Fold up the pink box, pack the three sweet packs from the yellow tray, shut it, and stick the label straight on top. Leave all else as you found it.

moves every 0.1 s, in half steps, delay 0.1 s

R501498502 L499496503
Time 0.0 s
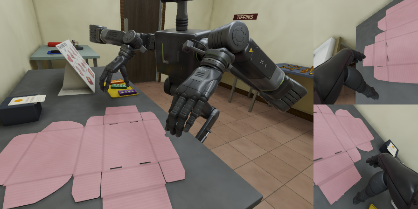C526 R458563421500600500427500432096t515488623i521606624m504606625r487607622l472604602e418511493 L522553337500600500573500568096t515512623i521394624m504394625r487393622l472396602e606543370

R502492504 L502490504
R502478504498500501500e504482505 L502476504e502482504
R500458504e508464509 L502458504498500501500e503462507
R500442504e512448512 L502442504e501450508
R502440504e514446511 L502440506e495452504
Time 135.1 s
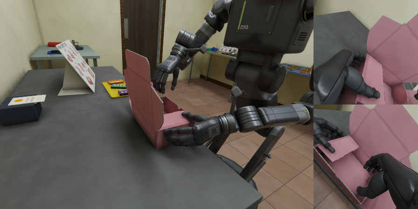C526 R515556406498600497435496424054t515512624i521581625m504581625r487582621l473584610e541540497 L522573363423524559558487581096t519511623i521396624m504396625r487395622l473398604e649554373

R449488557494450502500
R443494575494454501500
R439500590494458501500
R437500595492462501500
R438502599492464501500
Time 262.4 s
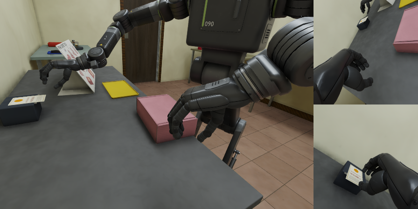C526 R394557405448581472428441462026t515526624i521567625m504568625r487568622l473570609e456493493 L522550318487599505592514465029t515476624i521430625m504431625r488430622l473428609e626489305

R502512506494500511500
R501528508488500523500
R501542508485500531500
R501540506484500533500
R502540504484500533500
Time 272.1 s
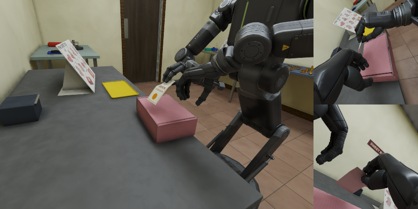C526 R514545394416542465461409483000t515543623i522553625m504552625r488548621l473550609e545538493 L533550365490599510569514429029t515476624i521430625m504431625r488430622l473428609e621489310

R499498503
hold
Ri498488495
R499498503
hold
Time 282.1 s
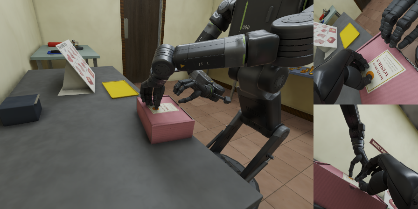C526 R529564403418542461462409481028t515525624i521568625m504568625r487569622l473571609e554543498 L503569391500600501532501405018t516468623i521434625m504434624r488430622l473428609e578502343

R502498499 Lt499510502i500495501m499495502
Lt499510502i500494501
Lt499510502m500496502
Lt499510502i500496501
Li500497501
Lt499509501m500496501
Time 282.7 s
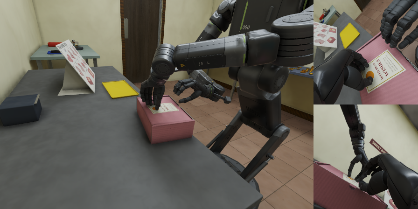C526 R529564403418542461462409481028t515525624i521568625m504568625r487569622l473571609e554543498 L503569391500600500532500405029t515474624i521429626m504431625r488430622l473428609e578502343

R506492508 L503502497t499509501
R517480523 L503488497
R517466545 L515478500500498500500i500499500
R506456563 L534476507500496500500t500498499i500501499m501500500
R489456579498500501500e476466576 L547486512500494500500t501494499i500502499m500502499
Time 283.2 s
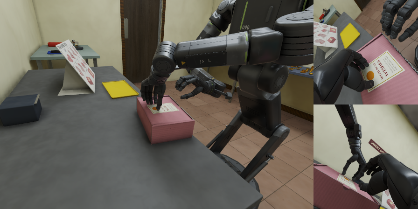C526 R531559408418543461462409481028t515525624i521568625m504568625r487569622l473571609e554543503 L505567391500600500533500405039t514483625i521428626m504428626r488430622l473428609e579501342

R477458588e472456586 L545500513t501494499
R469466594e476448591 L528514510i500501500m500502500
R467470599e484442594 L513526505t500498500i500501500m500501500
R468476597e491438591 L505516502
R470482592e496438582 L504490500
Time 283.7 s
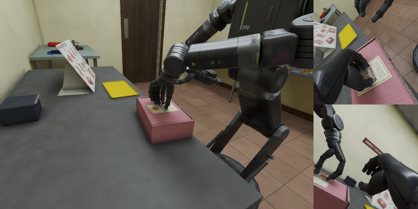C526 R524550433419542460462409482028t515525624i521568625m504568625r487569622l473571609e548529528 L512569393500600500535500406030t515476624i521431625m504431625r488430622l473428609e584502336

R477488569 L517474504
R491492534 L535474511e515480474
L548490514e522484471
L542502512
L527516508
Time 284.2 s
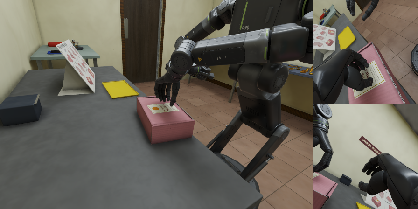C526 R521549442418542460462409482028t515525624i521568625m504568625r487569622l473571609e548522536 L519566396500600500535500406030t515476624i521431625m504431625r488430622l473428609e587498331

L512526503
L505524502
L502512499
hold
hold
hold
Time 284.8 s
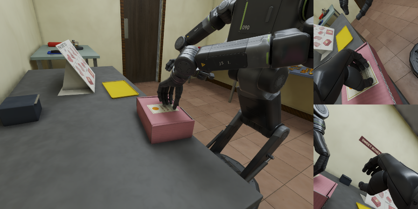C526 R521549442418542460462409482028t515525624i521568625m504568625r487569622l473571609e548523536 L521570396500600500535500406030t515476624i521431625m504431625r488430622l473428609e588500331

L502504499
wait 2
L501480497t500506500i500494500m500493501r500494500l500494500
L500454496t500512500i500490500m500487501r500490500l500491500
L493428483503498501500t500510500m500489500
L490422467503496501500t500505500m500496500l500495500e509460476
L481430441505494502500l500498500e519464472
L473442418506492504500
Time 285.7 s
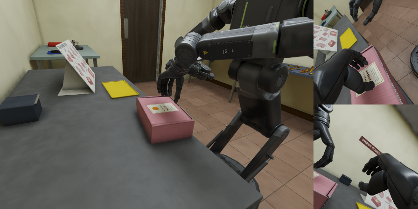C526 R521549442418542460462409482028t515525624i521568625m504568625r487569622l473571609e548523536 L519557392500600501536501407051t515486624i521421625m504419626r488421622l473419609e590493327

L469458402508492503500t500499500
L469466398508492503500
L469476398510490502500
L472482410508492503500
L483490442505494502500
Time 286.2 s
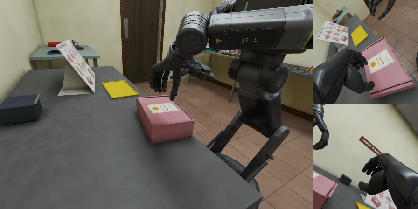C526 R521549442418542460462409482028t515525624i521568625m504568625r487569622l473571609e548523536 L512548371497600507542508410050t515486624i521421625m504420626r488420622l473418609e594492323

L494494476
hold
hold
hold
hold
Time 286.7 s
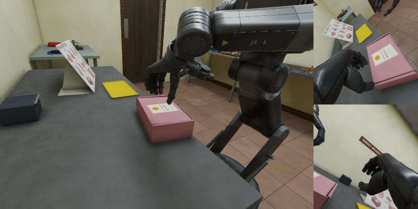C526 R521549442418542460462409482028t515525624i521568625m504568625r487569622l473571609e548523536 L509547363496599510545511411050t515486624i521421625m504420626r488420622l473418609e594493323

hold
hold
hold
hold
hold
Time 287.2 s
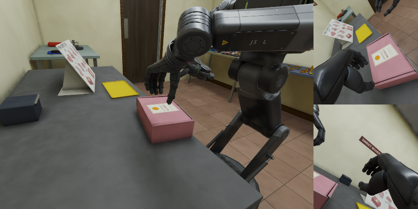C526 R521549442418542460462409482028t515525624i521568625m504568625r487569622l473571609e548523536 L509547363496599510545511411050t515486624i521421625m504420626r488420622l473418609e594493323

hold
hold
hold
hold
hold
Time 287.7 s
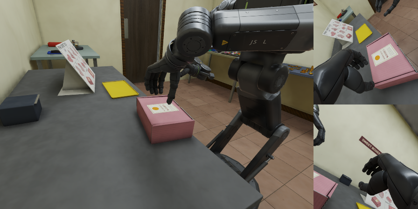C526 R521549442418542460462409482028t515525624i521568625m504568625r487569622l473571609e548523536 L509547363496599510545511411050t515486624i521421625m504420626r488420622l473418609e594493323

done
